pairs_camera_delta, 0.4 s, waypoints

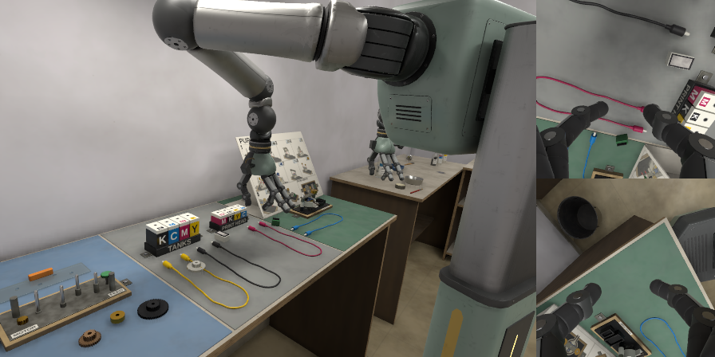R 431 -19 1265, -8 96 27, 35 28 -90, 50, tips 0 -35 145, 23 103 129, 0 33 147, -23 101 131. L -32 68 905, -6 96 27, -89 -18 42, 36, tips 0 28 145, 23 -101 131, 0 -26 147, -23 -98 134. Base. Camera 427, 7 -96 -26

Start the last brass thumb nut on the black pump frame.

R: position x=+0 y=+0 z=+0 rotation rx=+0.1 ry=+0.0 rz=-0.1 grip=+1 thumb thumb_x=+0 thumb_y=+0 thumb_z=+0 index index_x=+0 index_y=+0 index_z=+0 middle middle_x=+0 middle_y=+0 middle_z=+0 ring ring_x=+0 ring_y=+2 ring_z=-2 | L: position x=-91 y=+30 z=-131 rotation rx=+0.2 ry=-2.2 rz=-0.5 grip=-1 thumb thumb_x=+0 thumb_y=+0 thumb_z=+0 index index_x=+0 index_y=-3 index_z=-3 middle middle_x=+0 middle_y=+0 middle_z=+0 ring ring_x=+0 ring_y=-5 ring_z=-5 | base forward=+0 left=+0 turn_left=+0.0
